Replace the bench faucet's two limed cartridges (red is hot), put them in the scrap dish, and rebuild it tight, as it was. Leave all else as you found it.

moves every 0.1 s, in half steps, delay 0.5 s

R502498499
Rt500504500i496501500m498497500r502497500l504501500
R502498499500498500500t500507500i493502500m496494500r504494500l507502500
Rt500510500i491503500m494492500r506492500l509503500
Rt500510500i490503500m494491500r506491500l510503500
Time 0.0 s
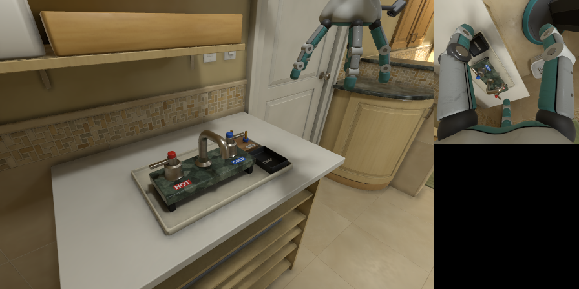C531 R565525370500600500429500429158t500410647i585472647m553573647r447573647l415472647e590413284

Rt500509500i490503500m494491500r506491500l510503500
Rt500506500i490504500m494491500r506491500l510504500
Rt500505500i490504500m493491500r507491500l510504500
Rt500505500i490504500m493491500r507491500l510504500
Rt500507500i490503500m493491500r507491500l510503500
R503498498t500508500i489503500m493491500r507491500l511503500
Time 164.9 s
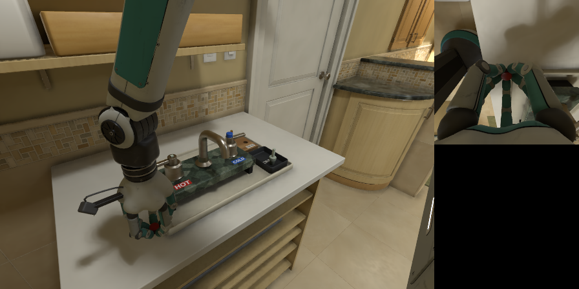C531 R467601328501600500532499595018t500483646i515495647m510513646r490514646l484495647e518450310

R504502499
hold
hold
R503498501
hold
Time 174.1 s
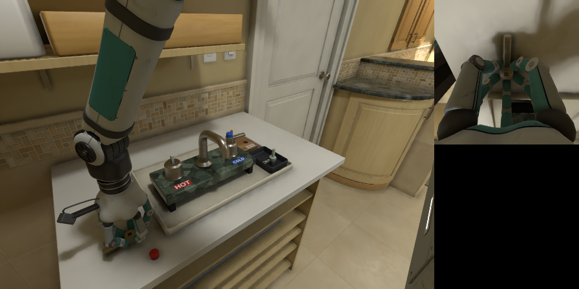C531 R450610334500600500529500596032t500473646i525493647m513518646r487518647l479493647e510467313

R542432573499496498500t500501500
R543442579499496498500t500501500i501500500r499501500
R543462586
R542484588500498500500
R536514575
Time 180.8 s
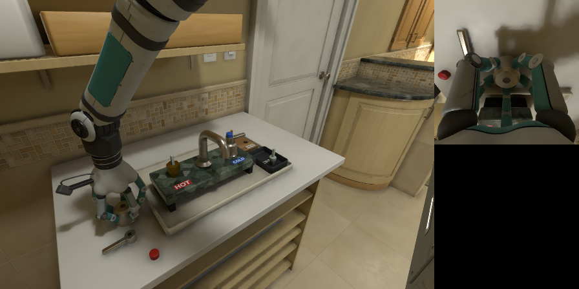C531 R440608350500600500530500595049t500468647i530490647m519526647r481526647l469490647e510477320

R553420539500494500500
R562430545500492500500
R571442549499492498500
R577454550501492497500
R576480555502492499500
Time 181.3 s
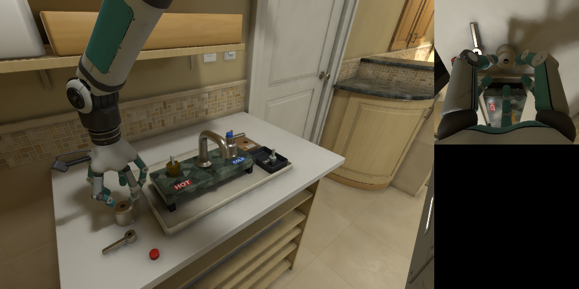C531 R443592352499600500529500596060t500462647i536488647m523531647r477531647l464488647e514463320

R569508557500492500500
R552536545
R532550529500496500500
R513544513
R505528504
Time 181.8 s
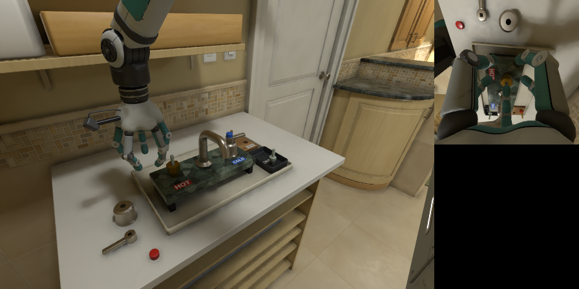C531 R459575364500600500523500597061t500462647i536488647m523531647r477531647l463488647e527447323

R504512499
hold
hold
R503498501
hold
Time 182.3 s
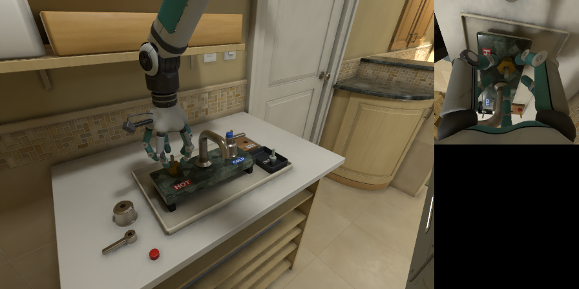C531 R470583375500600500518500598061t500462647i536488647m523531647r477531647l463488647e529449330

hold
R503506501t500502500i498501500m498498500r501499500l502501500
R503514501t500505500i495502500m497496500r503496500l505502500
R502520499m497496500l505502500
R502518499t500505500i495502500m497495500r503496500l506501500
R504514499500500500500t500505500i495502500m497495500r503496500l506501500
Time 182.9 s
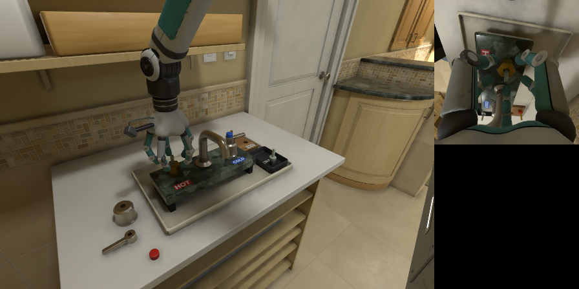C531 R470585375500600500518500598061t500462647i536488647m523531647r477531647l463488647e529450330

R504508499t500505500i495502500m497495500r503496500l506501500
Rt500505500i495501500m496496500r503496500l506502500
R501498502500500500500t500505500i495501500m496496500r503496500l506502500
Rt500505500i495501500m496495500r503496500l506502500
Rt500505500i495502500m497495500r503496500l506502500
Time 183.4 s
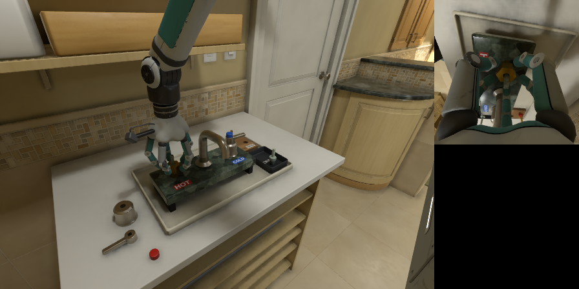C531 R470589375500600500518500598050t500467646i531490647m519526647r480527647l469490647e528453331

Rt500499500i499500500m497495500r503496500l503501500
Rt500499500m500499499r503496500l501501499
Rr504495500
Rt500506498i491503497m494492496r504495497l509503496
Rt500514494i480507490m487483490r510486490l520507490
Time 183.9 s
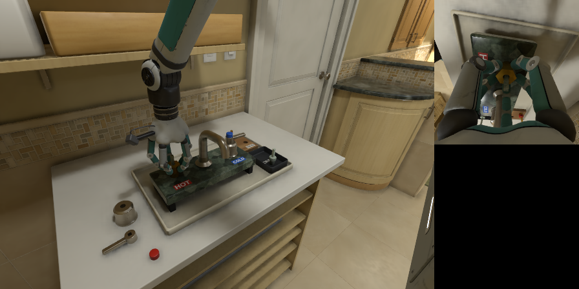C531 R470590375500600500518500598035t500475647i525492647m514520647r484521647l477492647e527454332

Rt500520489i472510483m483476483r515479483l528510483
R502498499500496500500t500520490r516479484l528509483
R502496499500480500500t500519490i472509483m484476483r516479484
R502496499500460500500i472509483m484475482l528509482
R502496499500432500500t500519490i471509482r516479483
R502496499500408500500t500520489m484474481r517478482l529510481
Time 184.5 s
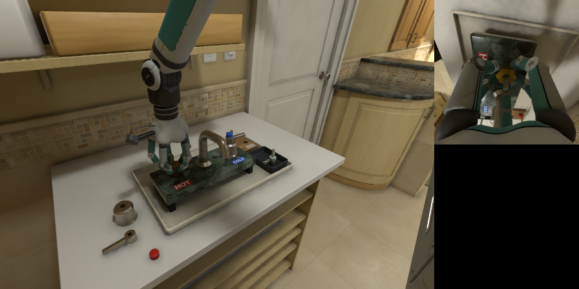C531 R470590375500600500518500598030t500475647i524492647m513519647r487518647l478493647e527454332

R503496501500396500500i470509481m483473480l530510480
R504496499500394500500
R504496499500394500500
R503496501500394500500
R503496501500394500500
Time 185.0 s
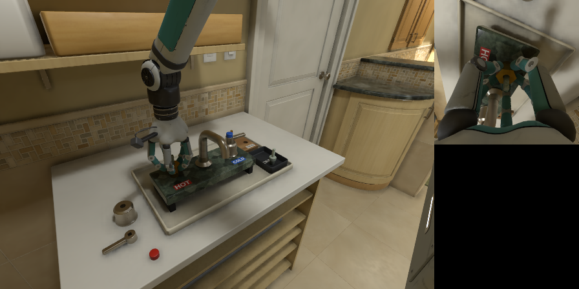C531 R470590375500600500489500599029t500477646i523493647m512519647r487517646l479493647e527454332

R504496499500394500500
R504496499500394500500
R503496501500394500500
R503496501500394500500
R503496501500394500500
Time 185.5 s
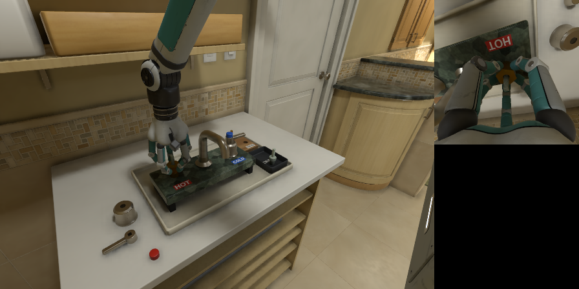C531 R470590375500600500412500548029t500477646i523492647m512518647r487517646l479493647e527454332

R503496501500394500500
R503496501500394500500
R503496501500394500500
R503496501500394500500
R504496502501396502500
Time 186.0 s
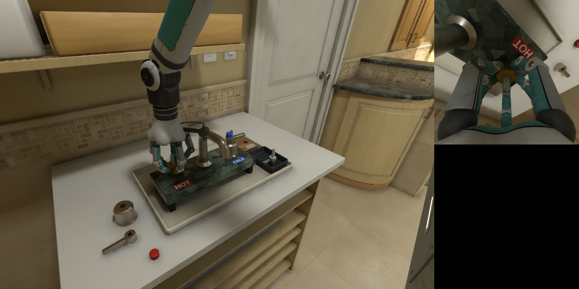C531 R470590374500600500411500454029t500477646i523492647m512518647r487517646l479493647e527454332

R504496502501396502500m484472480
R503496501500400500500
R501496502500420500500
R501496502500444500500
R501496502500472500500
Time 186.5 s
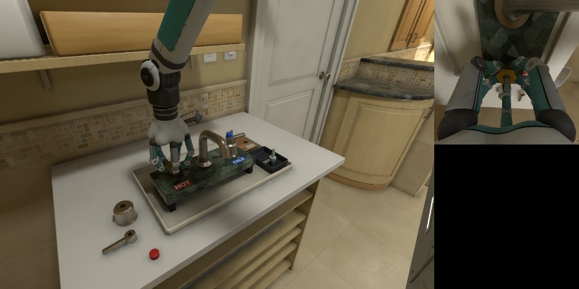C531 R470590374501600500487500401029t500477646i523492647m512519647r487517646l479493647e527454332

hold
hold
Rt500514493i478507488m488479487r512484489l522508488
Rt500504498i493502497m496494497r504495497l507502497
R501496502501504502500t500499500i501500500m500501500r500501500l499500500
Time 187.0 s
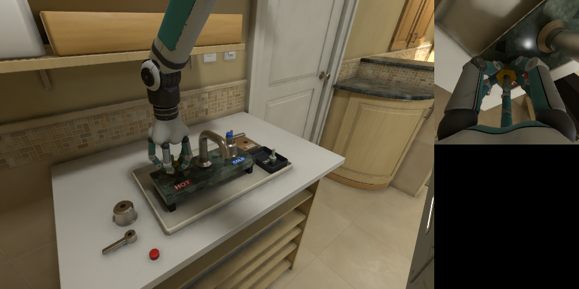C531 R471590374500600500561500421029t500477646i523492647m513518647r487517646l479493647e527454331

R503496501501510502500
R503498501498528501500t500499500m500500499r500500499
R503498501498550501500i500500499m500500499r499500499l500499499
R503498501500576500500t500497499i502499499m501501499r498501499l497498499
R503498501500596500500t500493500i505498500m505505500r495505500l492496500
R504498499500604500500t500493500m505505500r495506500l492496500
R504498499500606500500t500496501i503499500m503504500l495497500
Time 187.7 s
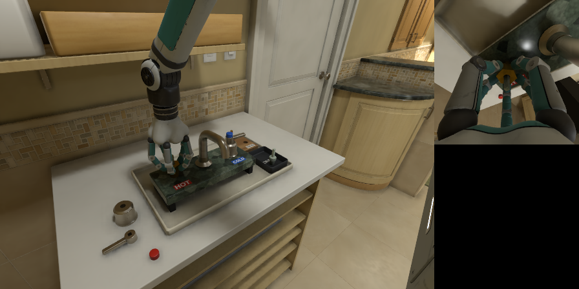C531 R470590374500600501562500421033t500475646i526492647m514521648r486520647l477494647e527454331

R502498499500608500500t500500501m501501500r499502501l499500500
R502498499500608500500t500501500
R503498501500606500500t500501500r501499500
R504498499500606500500
R503498501500606500500
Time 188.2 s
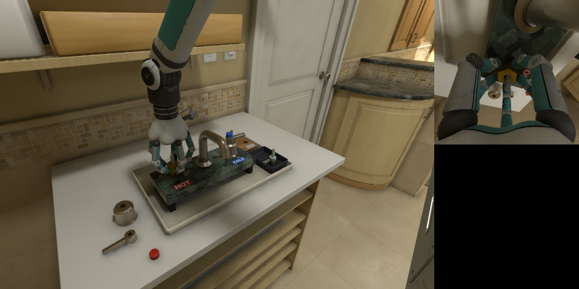C531 R470590375500600500496500400044t500469646i529490647m517524647r483524646l471491647e527454332

R503498501500606500500
R503498501500608500500
R503498501500608500500
R502498499500606500500
R503498498500606500500
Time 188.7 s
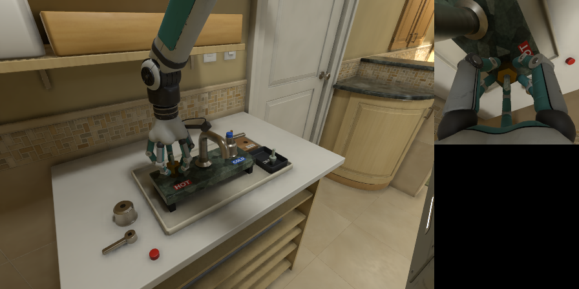C531 R470590375500600500415500448046t500469647i530490647m518525647r482525647l470490647e527454332

R504498499500606500500
R503498501501606502500
R503498501501608502500
R503496501500608500500
R503496501500606500500
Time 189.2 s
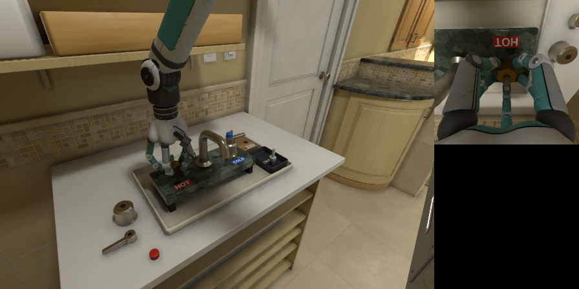C531 R470590375500600500409500542046t500469647i530490647m518525647r482525646l470490647e527454332

R503498501500606500500
R504498499500606500500
R503498501501608502500
R502498499501608502500
R502498499500606500500
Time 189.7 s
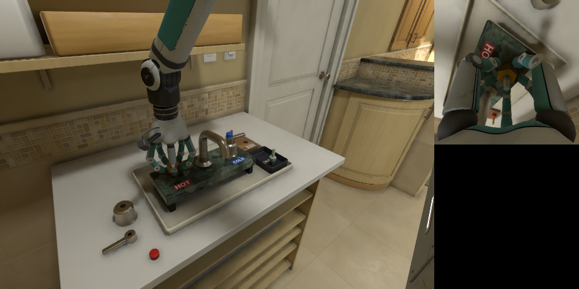C531 R470590375500600500485500599046t500469647i530490647m518525647r482525646l470490647e527454332

R503498501500604500500
R503498501500588500500
R504498499500564500500
R504498499501534502500
R503498501501512502500
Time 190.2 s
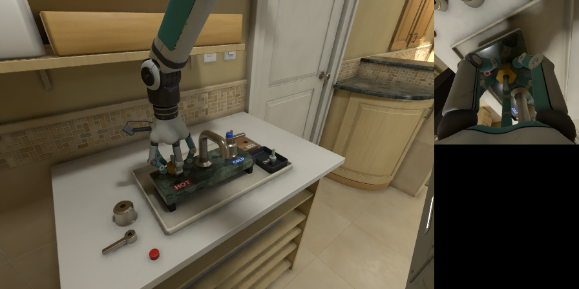C531 R470590375500600500574500568046t500469647i530490647m518525647r482525646l470490647e527454332

hold
hold
Rt500501500i499500500m499499500l501500500
R503498498500498500500t500505500i496501500m497496500r502497500l505501500
Rt500505500i495502500r502496500
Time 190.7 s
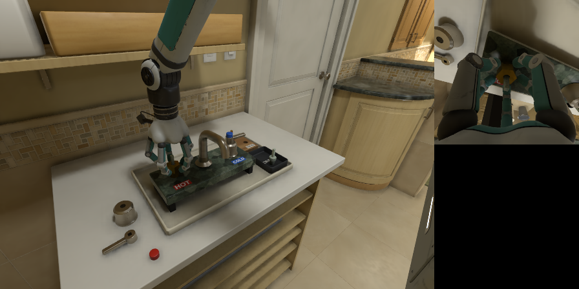C531 R471590375500600500600500506046t500469647i530490647m518525647r482525646l470490647e527454332

R504498499500496500500t500505500m497495500r502496500l505502500
R503498501500488500500t500505500i495502500m497495500r503496500l505502500
R503498501500478500500t500505500i495502500m497495500r503496500l505502500
R504498499500456500500t500501500i499500500m499499500l505502500
R504498499500434500500r503496500l501500499
R504498499500412500500t500509496i488504494m493489494r506492495l511504494
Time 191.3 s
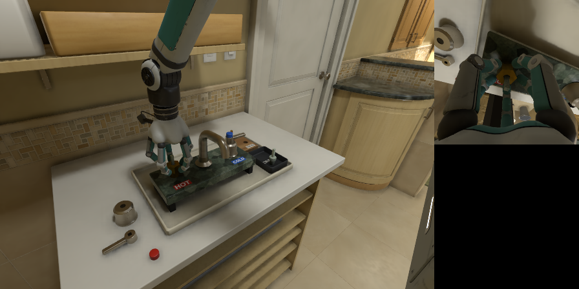C531 R470590374500600500600500506040t500472647i527491647m516523647r483523646l473491647e527454331

R503498501498398501500t500518491i476507487m486480487r512484489l521508488
R502498499498392501500t500522488i471509482m483475482r516480484l526509484
R503496501500392500500t500522487i470510481m483473480r517479483l527510482
R503496501500392500500t500521488
R503496501500392500500
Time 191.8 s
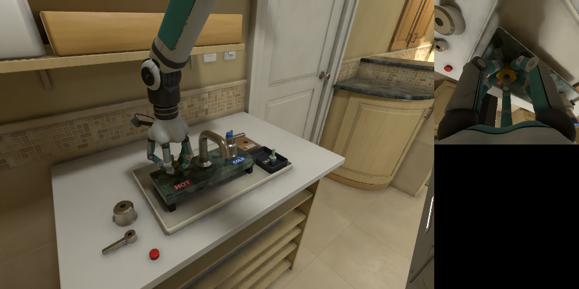C531 R471590375500600500593500537033t500475647i525492647m514521648r486519647l477492648e527453331

R503496501500390500500m485472480r517479483l526509483
R503496501500390500500
R502496499500390500500
R502496499500392500500
R502496499500392500500
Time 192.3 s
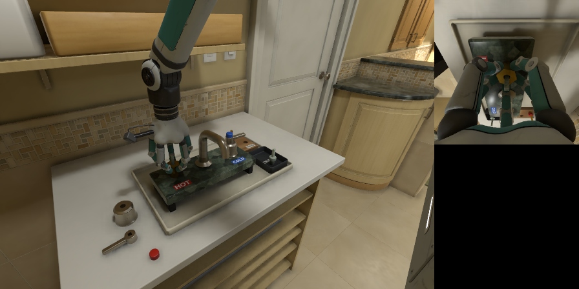C531 R471590374500600500523500597029t500478646i523493646m512520647r486517646l480493646e527454332

R503496501500390500500
R504496499500390500500
R504496499500392500500m486471480r518480483
R504496499500392500500
R503496498500390500500
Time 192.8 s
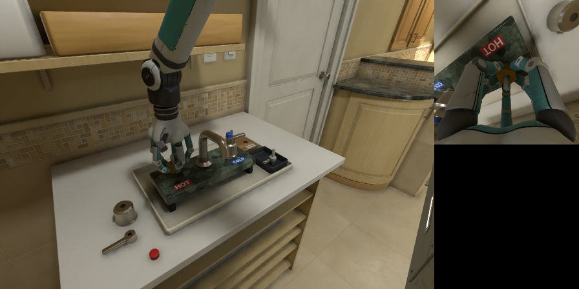C531 R471590375500600500430500572029t500478646i523493646m512520647r486517646l480493646e527454331

R503496498500390500500
R504496499500392500500
R504496499500392500500
R504496499500390500500
R504496499500390500500
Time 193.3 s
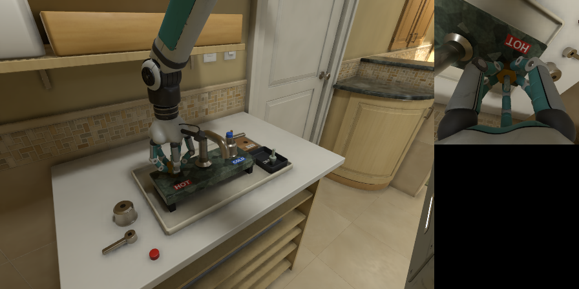C531 R470590375500600500402500480029t500478646i523492646m513520647r487518646l480493646e527453332

R504496499500392500500i471511481m487471480
R504496499500392500500
R504496499500394500500
R504496499501416502500
R504496499501442502500
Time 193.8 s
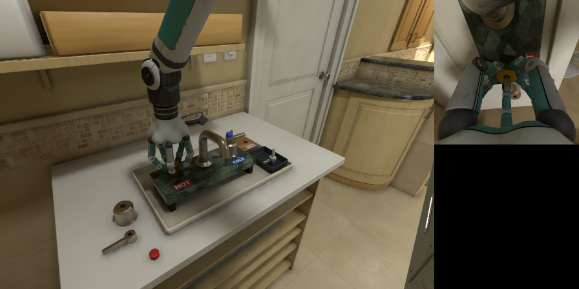C531 R470590375500600500464500407029t500478646i523492646m513520647r487518646l480493646e527454332

R506496501500470500500
hold
R506496501500498500500
hold
hold
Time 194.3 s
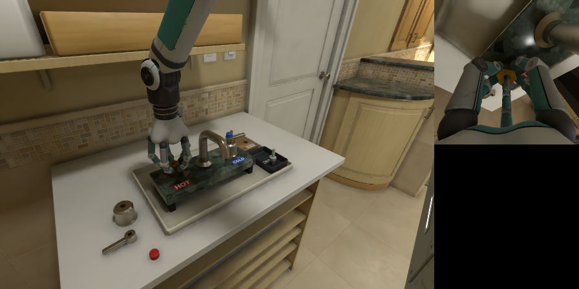C531 R470590374500600500553500415029t500478646i523492646m513520647r487517646l480493646e527453331

R503498501500500500500i471512481m488470480l525508484
hold
hold
hold
R503498501
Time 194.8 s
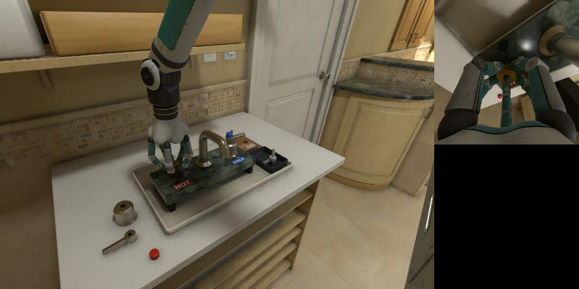C531 R470590374500600500564500424029t500478646i523492646m513520647r487518646l480493646e527453331

Ri472513481
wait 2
Rt500520489i473512483m487471481r517481485l523508486
Rt500510495i486506493m493486492r508490493l512504494
R506496501500504500500t500499500i499500500m500499500r500499500l501500500
R506496501500506500500i501500500m501500500r500501500l499500500
R506496501500508500500m501500500
R503498501500526500500t500500499i500500499m500500499r500500499l500500499
R503498501500548500500t500499499i501500499m501501499r500501499l500499499
R504498499500576500500t500495499i505499499m503504499r497504499l495497499
R504496499501596502500t500493500i507499500m504505500r495506500l493497500
R504498499501604502500t500493500i505499500m503503500l492497500
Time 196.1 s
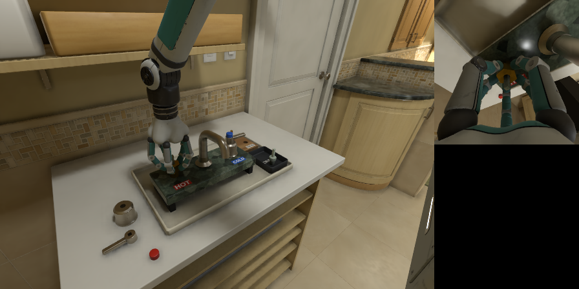C531 R470589374500600500562500422033t500476647i525491647m514521647r486519646l478493647e527453331

R503498501500606500500t500497500i501500500r498502501
R502500499500608500500i499500500m501500500l499499500
R502498499500608500500t500501500
R502498499500606500500
R503496501500606500500
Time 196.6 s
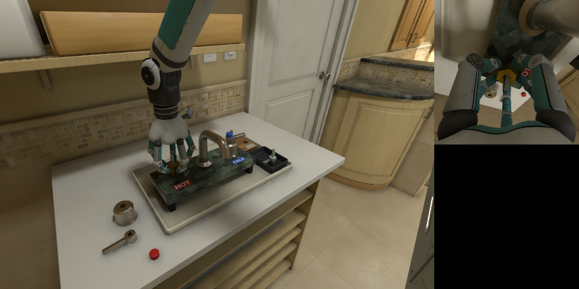C531 R471589375500600500505500400043t500470646i530490646m517525646r483524646l472491646e527453331

R503498501500606500500
R503498501501608502500
R503498501501608502500
R503498501500606500500
R504498499498606501500
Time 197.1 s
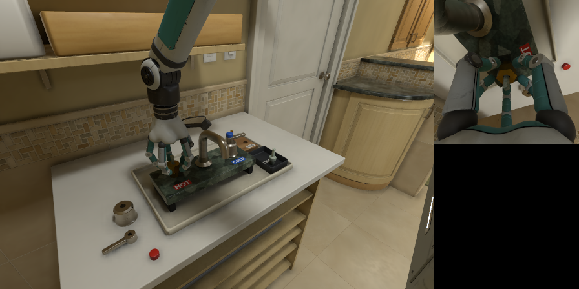C531 R471589374501600500420501440046t500468646i530490646m518525646r482525646l470490646e527453331

R503498501500606500500
R503496501500606500500
R502498499500606500500
R503498501501608502500
R503498501500608500500
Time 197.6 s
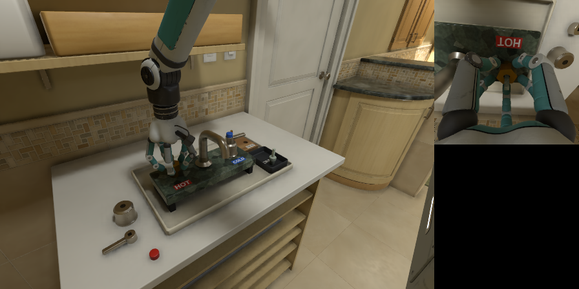C531 R471589375500600500406500533046t500469646i530490646m518525646r482525646l470490646e527453331

R504498499500606500500
R504498499500606500500
R502498499501606502500
R502498499501608502500
R503498501500608500500
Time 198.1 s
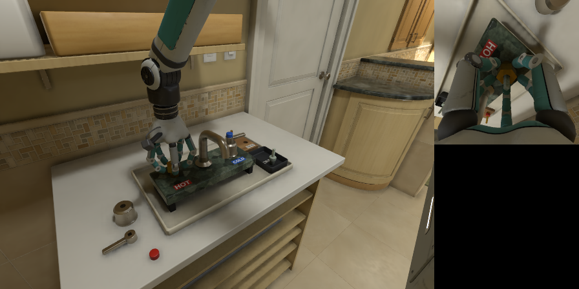C531 R470589375500600500475500597046t500469646i530490646m518525646r482525646l470490646e527453331

R503498501500606500500
R503498501500604500500
R503498498500586500500
R503498501500564500500
R503498501501536502500
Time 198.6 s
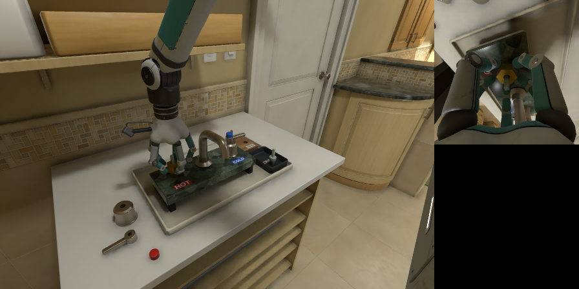C531 R471589374500600500567500574046t500469646i530490646m518525646r482525646l470490646e527453331

hold
hold
hold
Rt500502500i498501500m499498500r501498500l501501500
R504498499500498500500t500504500i496502500m497496500r503496500l503501500
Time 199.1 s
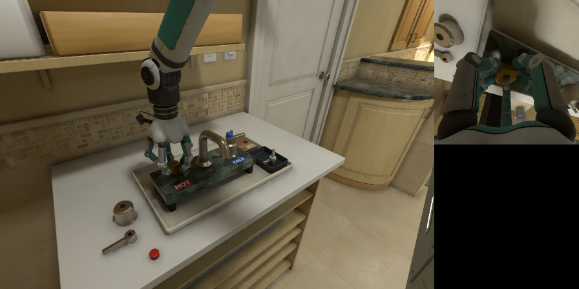C531 R470590375500600500600500507046t500469646i530490646m518525646r482525646l470490646e527454332

hold
R503496501500496500500t500504500i496501500m497496500r503496500l503501500
R503498501500490500500t500504500i496501500m497496500r503496500l503501500
R502498499500478500500i496501500m497496500r503496500l503501500
R502498499500456500500t500504501i498501500m500499500r503496500l503501501
R502498499500434500500t500499501i501500500r500501500l503501501
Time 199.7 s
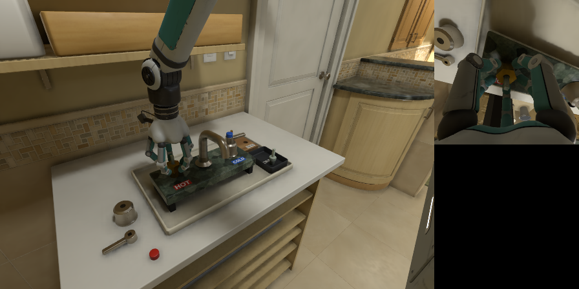C531 R471589375500600500600500506041t500471646i527491646m517523647r483523647l471490646e527453331

R503498501500412500500t500498500l504501500
R503498501498398501500m500499499l505502500
R503498501498392501500r501500499l503501499
R503498501500392500500t500510496i489503495m493490494r509489494l511505494
R503498501500392500500t500518492i478507488m486481488r515480487l521509487
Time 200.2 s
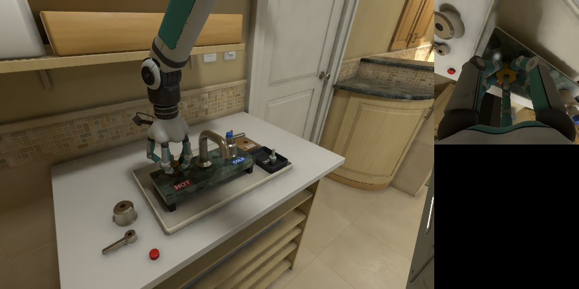C531 R471589375500600500595500530033t500475647i525492647m514521647r485519647l475492646e527453331

R501498502500390500500t500522488i471509482m482475481r519474480l528512481
R501496502500390500500t500520489i474508483
R503496501500392500500i475508484m483477482r518475481
R503496501498392501500m483477483l526513482
R503496501498390501500
